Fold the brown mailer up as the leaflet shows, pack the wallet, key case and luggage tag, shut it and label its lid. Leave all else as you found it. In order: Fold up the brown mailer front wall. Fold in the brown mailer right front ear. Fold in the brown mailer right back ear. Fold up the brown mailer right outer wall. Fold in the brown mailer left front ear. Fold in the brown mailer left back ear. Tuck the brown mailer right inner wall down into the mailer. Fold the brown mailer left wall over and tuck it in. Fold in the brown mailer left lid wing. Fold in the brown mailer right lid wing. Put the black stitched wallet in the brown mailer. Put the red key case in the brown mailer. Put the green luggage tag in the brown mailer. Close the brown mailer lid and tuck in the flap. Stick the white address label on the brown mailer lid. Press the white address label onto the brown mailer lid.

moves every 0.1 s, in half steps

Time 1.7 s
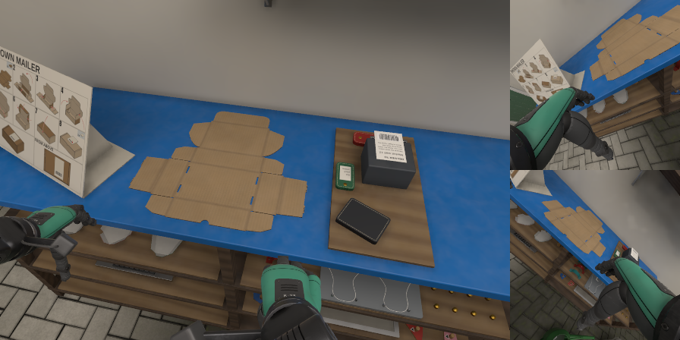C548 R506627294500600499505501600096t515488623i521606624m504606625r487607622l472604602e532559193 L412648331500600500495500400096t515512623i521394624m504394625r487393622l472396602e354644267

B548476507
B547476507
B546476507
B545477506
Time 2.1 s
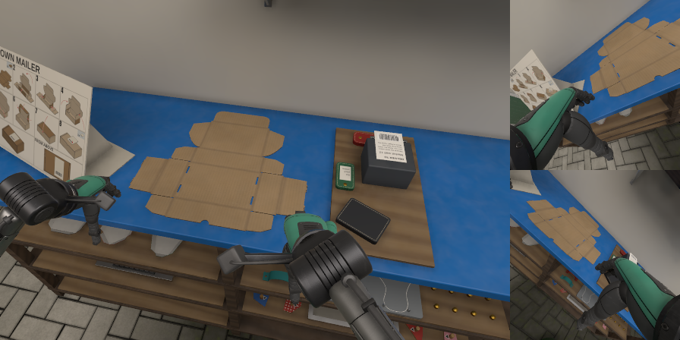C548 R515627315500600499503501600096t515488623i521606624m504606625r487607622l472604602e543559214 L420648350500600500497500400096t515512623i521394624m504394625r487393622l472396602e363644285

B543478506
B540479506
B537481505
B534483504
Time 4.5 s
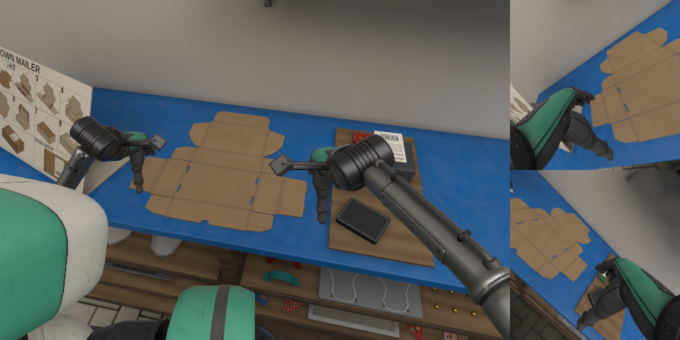C548 R529627351500600499499501600096t515488623i521606624m504606625r487607622l472604602e556567246 L433648383500600500500500400096t515512623i521394624m504394625r487393622l472396602e380651320

R500500500
hold
hold
hold
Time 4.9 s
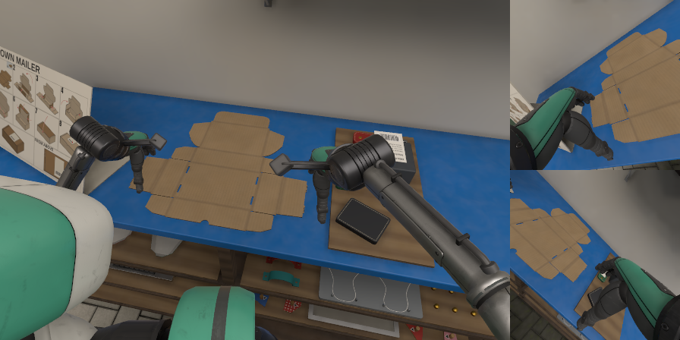C548 R529627351500600499499501600096t515488623i521606624m504606625r487607622l472604602e556568246 L433647383500600500500500400096t515512623i521394624m504394625r487393622l472396602e381652321

hold
R500500500
Rt504502501i500502499
Rt531521502i501510496m500507499r500502499
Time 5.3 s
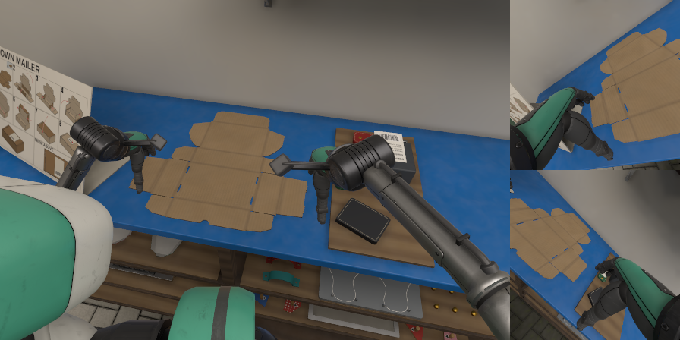C548 R529627351500600499499501600096t516488623i521606624m504606625r487607622l472604602e556568246 L433648383500600500500500400096t515512623i521394624m504394625r487393622l472396602e380652321

Rt555551491i503526485m500518496r499512496l498504498
Rt553578471i505533477m500531489r497520491l494509493
Rt518587455i504527478m500536480r496532480l491515487
Rt488566461i503517483m501523485r496524483l491515485
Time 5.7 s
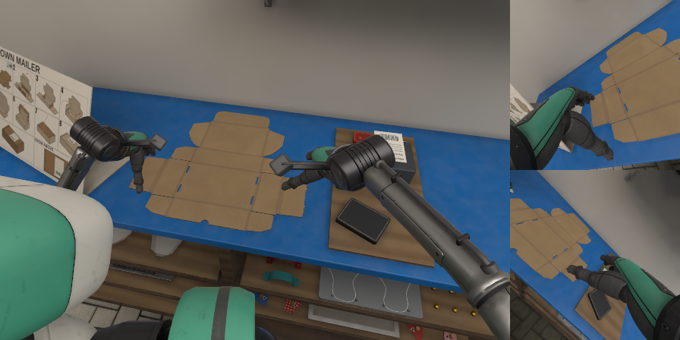C548 R530627351500600499499501600066t578551606i525632609m504633618r485623615l468609599e556568246 L433648383500600500500500400096t515512623i521394624m504394625r487393622l472396602e380652321

Ri501507492m501511491r498513488
Rt486513494i501503496m500505495r499504495
Rt491505499m500504496r500503496
Rt495503499i500501499 Lt503498501i500498499
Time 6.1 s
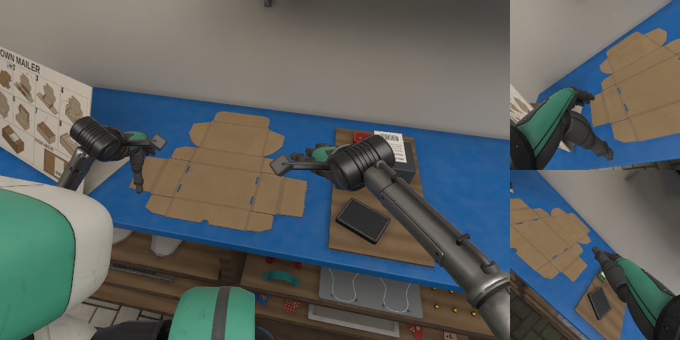C548 R530627351500600499499501600029t560601576i526641600m504651604r483643599l461620589e556568246 L433648383500600500500500400096t515512623i521394624m504394625r487393622l472396602e380652321

Ri500501499r500501499 Lt530479502i501490496m500493499r500498499
Rt498501499i500501498 Lt555449491i503474485m500482496r499488496l498496498
Ri500502497 Lt554423471i505467477m500469489r497480491l494491493
Ri500501498 Lt519413454i505473478m500464480r496469480l491485487
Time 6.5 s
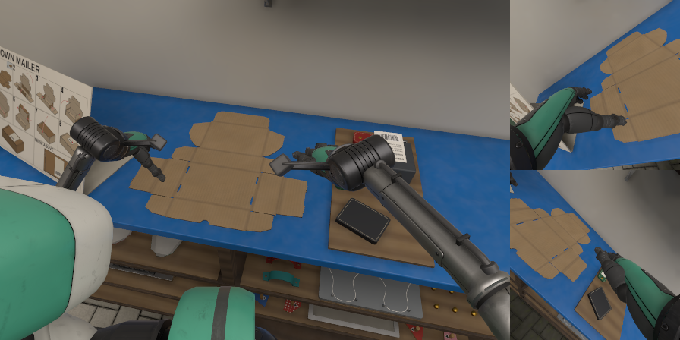C548 R530627351500600499499501600027t555604575i526640601m504653602r483645597l461620589e556568246 L433648383500600500500500400076t572464614i524372612m504374621r486381617l470393600e380652321

Rt501500500i500501499 Lt488434461i503483483m500477485r496476483l491485485
Li501493492m500489491r498487489
Lt485487493i500497496m501495495r499495494
Ri500502498 Lt491495498m501496496l498497496
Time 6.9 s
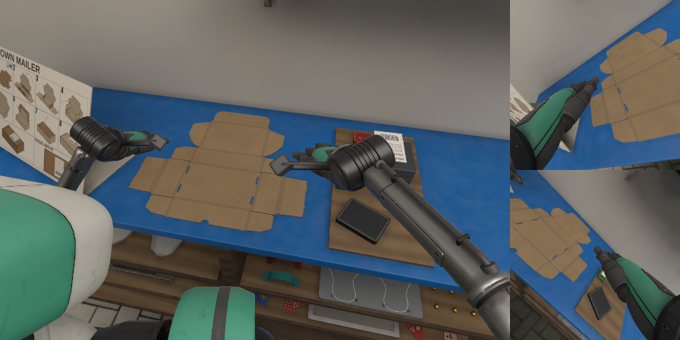C548 R530627351500600499499501600028t556604575i526641601m504653602r483645598l461620589e556568246 L433648383500600500500500400031t562400576i526359600m504350605r483358601l462380589e380652321

Rt501500500i501503496 Li500499499
R499500502500498500500 Lr500499499
R498502509500496498500t499500500i500501499
R495504515501492496500t497501500i500500499e517518521 Lt500499499i500498497
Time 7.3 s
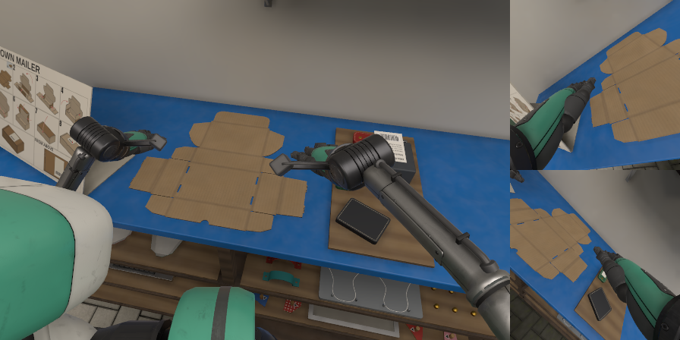C548 R529627351500600499498501600029t557603574i527642599m504653602r483645598l461620589e557568247 L433648383500600500500500400029t555397575i526358599m505347602r482355597l461380589e380652321

R493506522501490494500i500501499e524530531 Li500499498
R491506531501488494500t499501500i500501498e530540540 Li500499499
R490510537501486494500e530546548 Li500499499
R490510544502486491500i500502497e532556556
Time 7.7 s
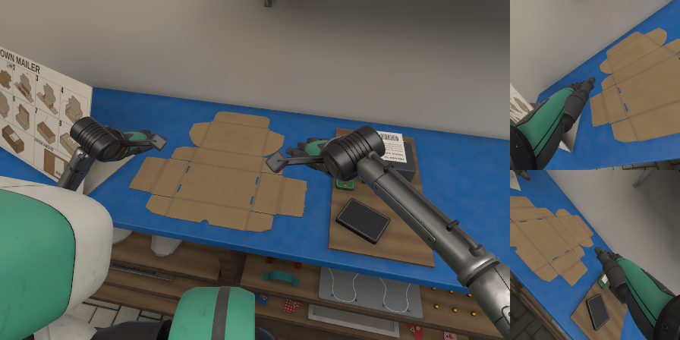C548 R528628357504600500490501599028t556604574i526641600m504653602r483645598l461620588e562575255 L433648383500600500500500400028t555396574i526358599m505347602r482355597l461380589e380653321

R489512548504486491500i500503497e531566560 Li500499498
R488512552506488492500e526574566
R488516554507490494500t501500500l499502497e519582570 Li500499499
R489518558507492494500i500501498 Li500499499
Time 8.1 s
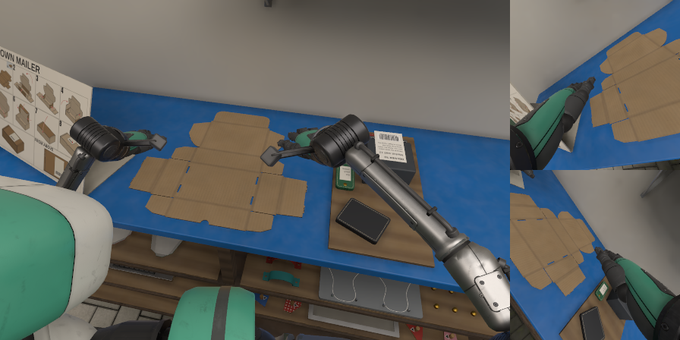C548 R526631367509600504481498598029t556604574i527644597m504653602r483645598l461621588e567590268 L433648383500600500500500400028t555396574i526359601m505347602r482355597l461380589e380652321

R491520558505496497500i500500499
R493524555504500499500t501500500i500499500 Li500499498
R494530551502504501500t499500500e484604563
R495536547500506502500t500499500e475606559 Li501498497
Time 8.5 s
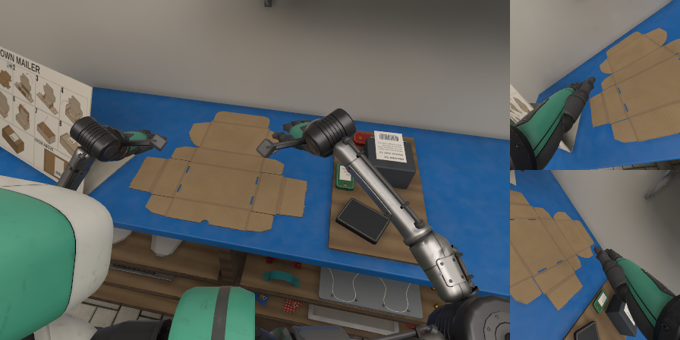C548 R524636379510599506481496598029t557603574i526643597m504653602r483645598l461620589e567610281 L433648383500600500500500400028t555396574i526359601m505347602r482355597l461380589e380652321

R497542540499510504500t499500500e467606551 Li500499499
R498544533497512505500t498501500e461596542 Li500499499
R498550525493512506500t499501500e457590535 Li500499499
R496550519491512506500t499501500e454578530 Li501498497
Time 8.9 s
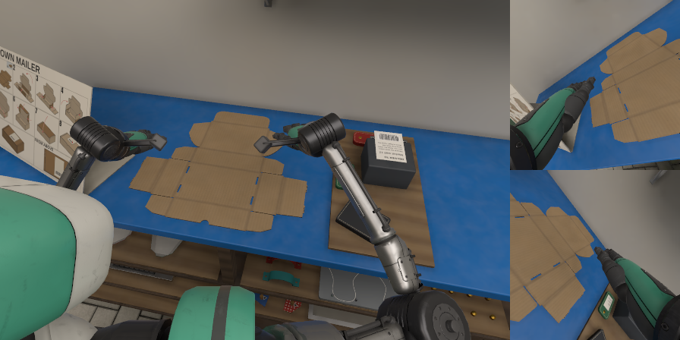C548 R524645386507600503488498599029t555604574i526643597m504653602r483645598l461620589e559630291 L433647383500600500500500400028t555396574i526359600m505347602r482355597l461380589e380652321

R497550513491512506500t501500500e454570523
R496546509491512506500t499500500e457560517 Li500499499
R495542503491510504500t501499500e462550513 Li500499499
R496534501493508504500t499500500e469538509
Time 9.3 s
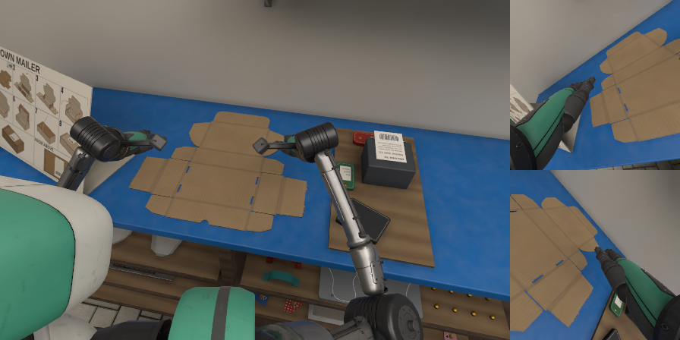C548 R523653388502600497496503600029t555604574i526643597m504653602r483645598l461620589e551642294 L433648383500600500500500400028t555396574i527359600m505347602r482355597l461380589e380652321

R496524499495504503500t501500500e479526505 Li500499498
R498514500497502503500e486514503
Li500498497
Rt499500500 Li500499499
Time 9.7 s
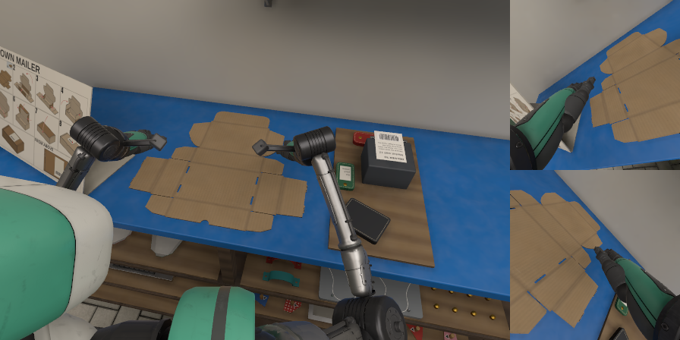C548 R523658388500600493499507600029t556604574i526643597m504653602r483645598l461620588e547646295 L433647383500600500500500400027t555396574i526360601m505347602r482355597l461380589e380652321

Rt500499500 Li500499499
Rt499500500 Li500499499
Li500499498
L499502502500502500500i500498497
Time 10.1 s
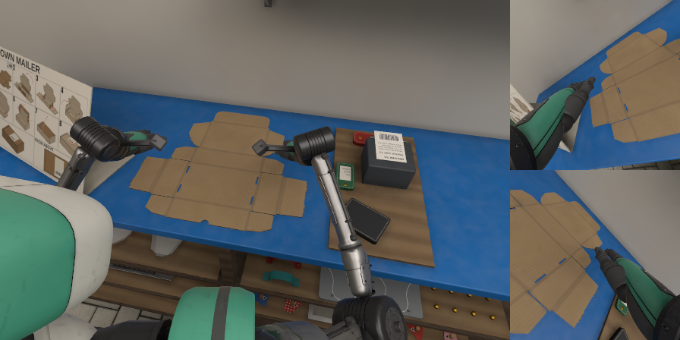C548 R523658388500600493498507600029t555604574i526643597m504653602r483645598l461621588e547646295 L433648383500600500500500400028t555396574i526359600m505347602r482355597l461380589e380652321

L500510516499512504500e487492507
L497524540496526507500e473478517
L491536566492538508500e457462527
L476542582489544505500e445452530
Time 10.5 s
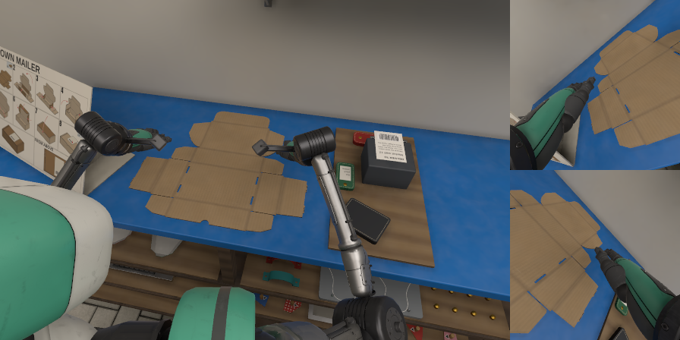C548 R523658387500600493498507600029t555604574i526643597m504653602r483645598l461621588e548646295 L433651388496600498488497401027t555396574i526360601m505347602r482355597l461380589e376649323

L461538587492540500500e441448527
L451526580494532493500e445450519
L455512562498520490500e458462512
L472502536500510492500e475478506
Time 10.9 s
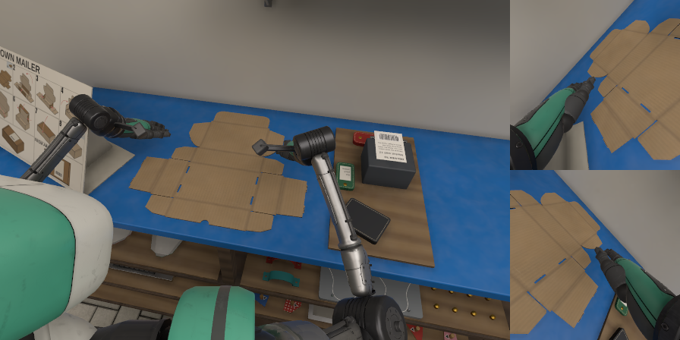C548 R523658388500600493498507600029t555604574i526643597m504653602r483645598l461621588e548646295 L425658405496600493462492408027t555396574i526360601m505347602r482355597l461380589e366639328

L489500513
hold
hold
R500532498 L500534500
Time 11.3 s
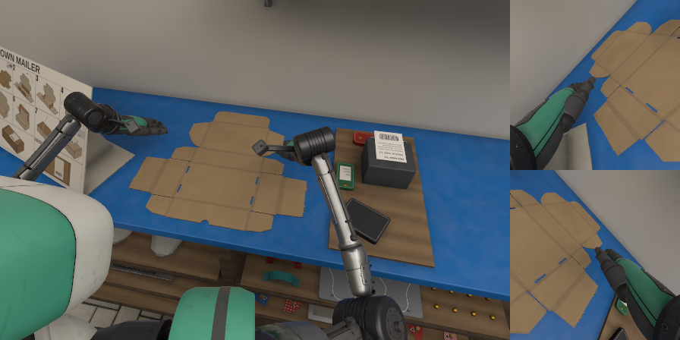C548 R523658388500600493498507600029t555604574i526643597m504653602r483645598l461621588e548646295 L423658407497600493461493408027t555396574i526360601m505347602r482355597l461380589e364638328

R500566498500500498500 L500566502
R500580498 L500580500500500502500
R500564500 L500564500
R500546500l500502497 L500548498
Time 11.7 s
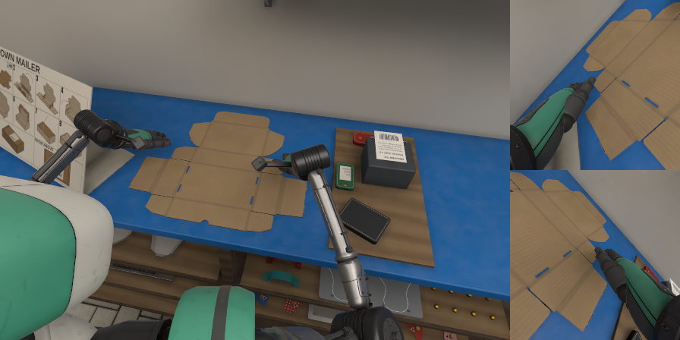C548 R523671387500600493498507600029t555604574i526643597m504653602r483645598l460621588e547649291 L423671407497600494461493408027t555396574i526360601m505347602r482355597l461380589e364643325

R500532498 L500532500
R500516498 L500516500
hold
Rl499502497
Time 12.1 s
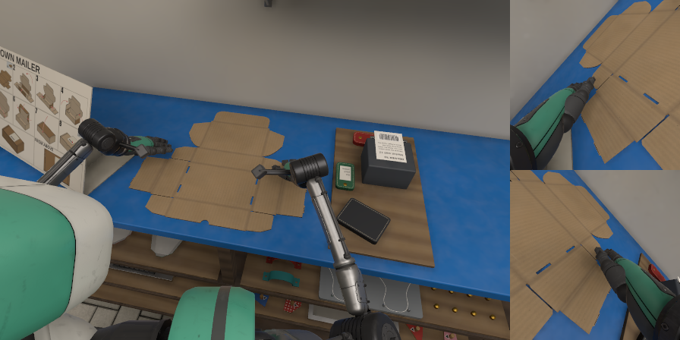C548 R523675387500600493498507600029t555604574i526643597m504653602r483645598l461621588e546651289 L423675407497600494461493408027t555396574i526360601m505347602r482355597l461380589e364644324

hold
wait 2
R492510492 L505510488
R486520483 L513520476
R480528476 L517528469
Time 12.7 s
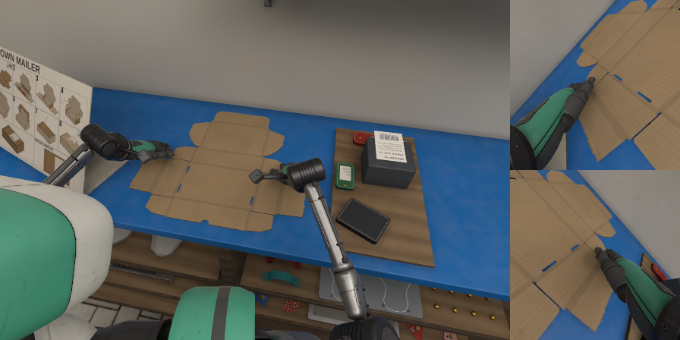C548 R521678385501600493498507600029t555604574i526643597m504653602r483645598l460621588e546651288 L425678404497600494461493408027t555396574i526360601m505347602r482355597l461380589e364646323

R482524476 L518524471
R488516484 L510518481
R494508493
Ri501501500 L500504498i502498497
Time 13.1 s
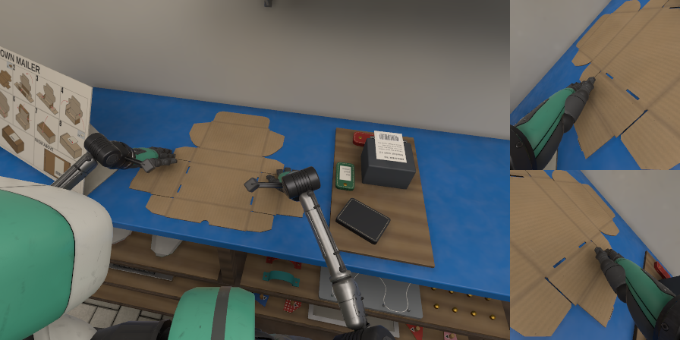C548 R519680383501600494499506600031t555604574i526644596m503656599r483645598l460621588e546653284 L427680401497600495461494408029t555396574i525358599m504346601r482355597l461380589e364648320

R498504499498500500500 Li502498497
Ri501499502m502497504 Li502498496m500501502
R500502500i500499501 Li502498496
R497502497i501500500m503496505 L501502494i503498496
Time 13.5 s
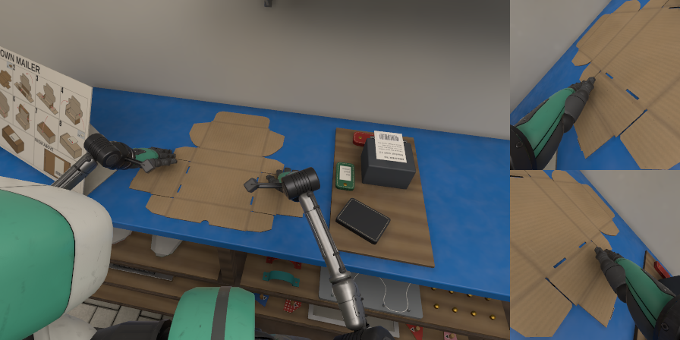C548 R519680383500600494499506600031t555604574i527644596m503656599r483645598l460621588e546653284 L427681401497600495461494408029t555396574i526358599m504346601r482355597l461380588e363648320

R491502488m503495506 L503502487i503498495m500501501l500498497
R495502470496496501500i500499501m503494507 L507502470m500502502
R507502451496492499500 L509502451i500499497
R518504436498490499500i500500499m502493507 L509500436i499500501m501503503
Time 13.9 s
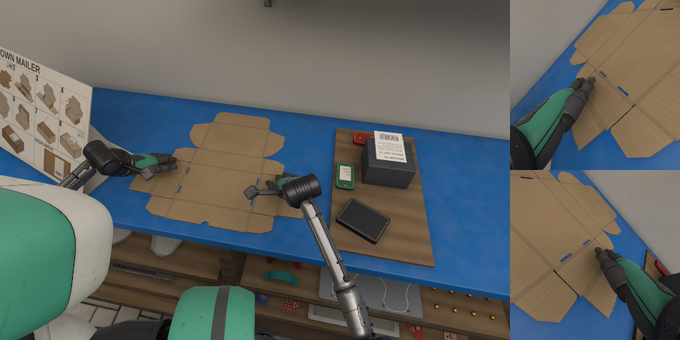C548 R519680376501600494496506600031t555604574i527644596m506655600r483645598l460621588e548652280 L428681394497600495461494408031t555396574i528355594m503345599r482355597l461380589e362650318

R520504429498488500500i500499501m501493508 L510500432m502504504
R522504427496488501500 L510502432498502500500
R522504429496488499500m500493508 L513502433i499501501m502503504e480510476
R522504429496488499500 L513504433m503503504
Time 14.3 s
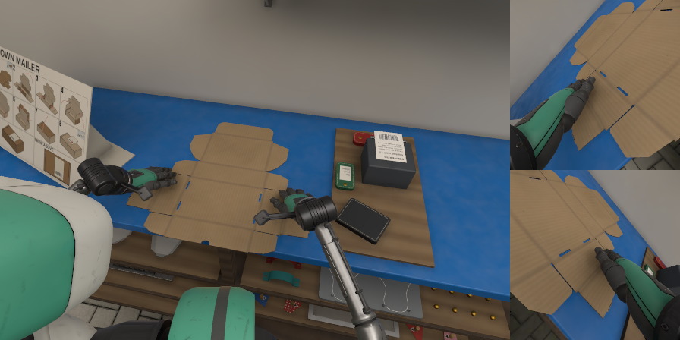C548 R523680363502600495488505599030t555604574i527644597m506654601r483645598l460621588e552649265 L430681381497600495461495408030t555396574i527357597m503345600r482355597l461380589e357654312

R522504429496488499500m499493508 L513502433m503504505
R522506429494488501500 L510502432
R522506429494488501500 L510502432m503505506
R519504440494490499500m500492508 L509504442
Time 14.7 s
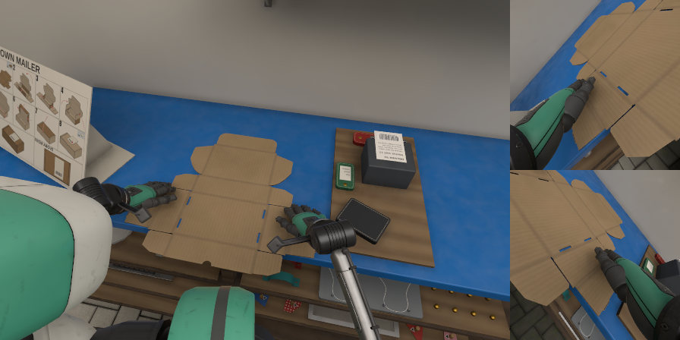C548 R527680349501600495481505598030t555604574i527644597m504655600r483645598l460621588e550647250 L432680367498600495461495408030t555396574i527357597m504345600r482355597l461380589e354656307

R513504460496494499500 L508504463m503505506
R506506480 L504502483
Lm503505505
R501504496494498499500 L501504498m503506506
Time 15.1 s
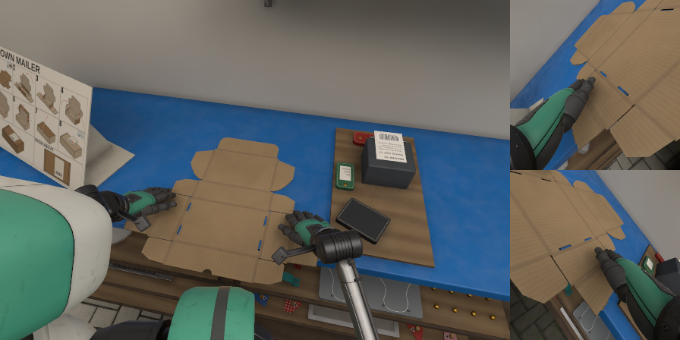C548 R528680346502600495479505598030t555604574i527644597m504654601r483645598l460621587e548647244 L433680364498600495461495408030t555396574i527357597m504345600r482355597l461380589e354657305

Rm501492509l500502497
Rm501491509 Lm503506507
R504502501498498500500 L500500500498504500500
R523486519503488503500m502491510 L499484502500516498500m503507507
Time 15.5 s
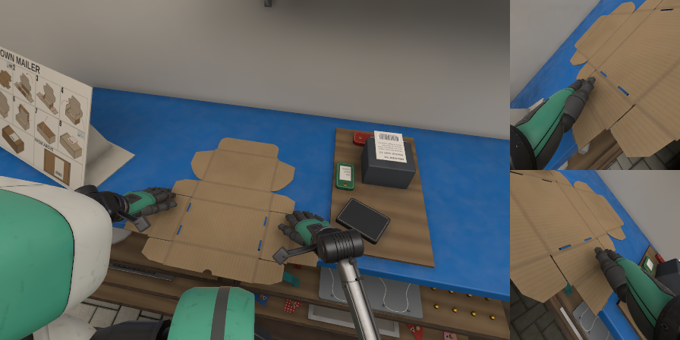C548 R528680346502600495478505597029t555604574i527644597m504654601r483645598l461621588e548647244 L433680364498600495460495408030t555396574i527357596m504346601r482355597l461380589e353657305

R543470541508476506500 L497468503502532493500m503507507
R557468567512470507500 L501462498504540491500
R558482581516468508500m499503496 L508470490505540488500m499497498
R554500590517468510500m499505494 L512486483505540488500m498495495
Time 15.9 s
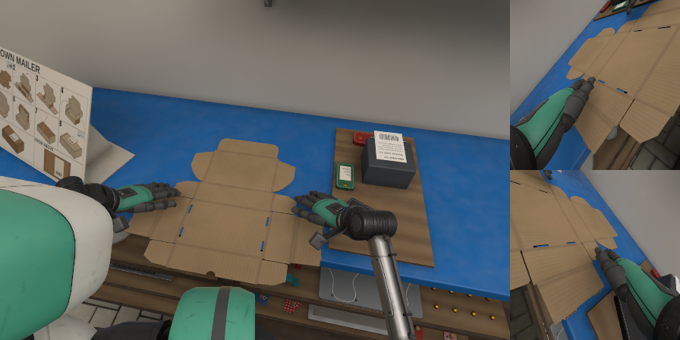C548 R538675358497600503460496592026t555604574i527643597m505647609r483645598l461621588e553644253 L433674363502600498440500420027t555396574i527357596m507351607r482355597l461380589e349654305

R551514595517470510500m499507493e516496585 L515498478507540488500
R548524597518470508500e506502595 L517506477507540488500m499498497
R540532599518470508500m500502498e492510605 L518510479505540488500
R530542600518468508500m500500499 L520510481505540488500
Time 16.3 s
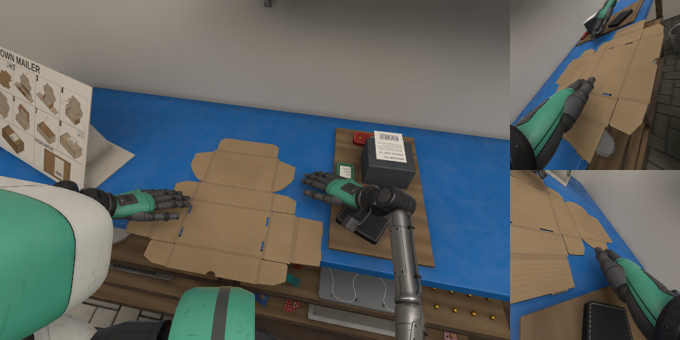C548 R547679377489599512442483580029t555604574i527643597m504653602r483645598l461621588e555644272 L437675359510599502420509440029t555396574i527357596m505347602r482355597l461380588e345653302

R516548593518470508500 L520510479505538488500
R502536561512480505500 L517512475505538488500
L514514474505540488500
R499502502502500500500 L510516471507540488500
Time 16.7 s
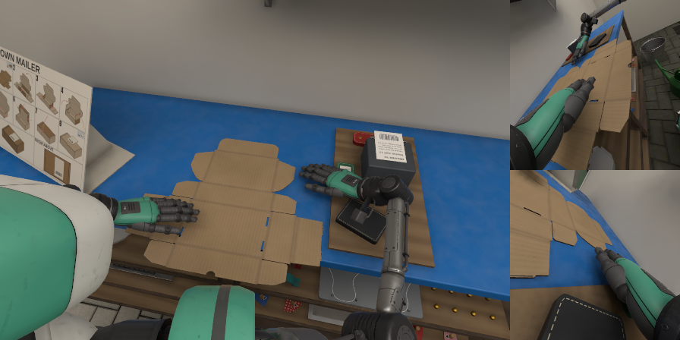C548 R549686390482597518432475569029t555604574i527643597m504653601r483645598l461621588e550646289 L441677354519598502407519468029t555396574i527357596m505347602r482355597l461380588e343653300

L505518470507540488500
L501522471505540488500
L499522471505538488500
L500520465506532490500
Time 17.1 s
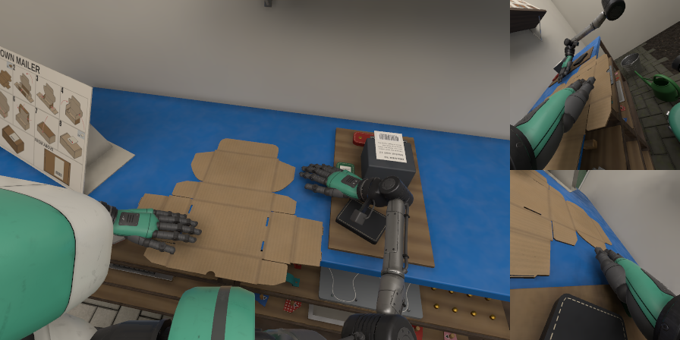C548 R549686390482597519433474570029t555604574i527643597m504653601r483645598l461621587e550646288 L442682348528596500404528495029t555396574i527357596m505347602r482355597l461380588e341653298

L502518456504524493500
L504514448
L503514444500504500500
L503520460
